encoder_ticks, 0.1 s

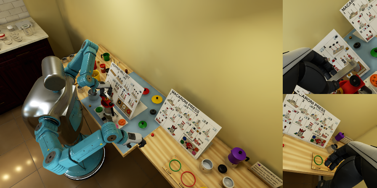R joints 133 53 -97 76 96 -77 14, 598 -350 324, 0 -1 -100, 99 17 0, 36, tips 15 21 125, 24 72 126, 7 73 125. L joints 148 8 -97 106 107 -104 130, 399 33 294, 2 0 -100, -76 -65 -1, 11, tips 15 -34 124, 24 -59 126, 6 -60 125. Torso joints 256. Base. Camera 634 -768 1199, 0 67 -75, 100 0 0
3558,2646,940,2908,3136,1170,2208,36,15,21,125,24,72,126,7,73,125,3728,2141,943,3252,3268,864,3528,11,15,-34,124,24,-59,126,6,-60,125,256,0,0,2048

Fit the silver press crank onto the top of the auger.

3557,2646,940,2908,3136,1170,2208,36,15,22,125,24,71,126,7,73,125,3719,2144,930,3302,3246,888,3585,0,18,-48,119,22,-50,123,6,-55,122,256,0,0,2048
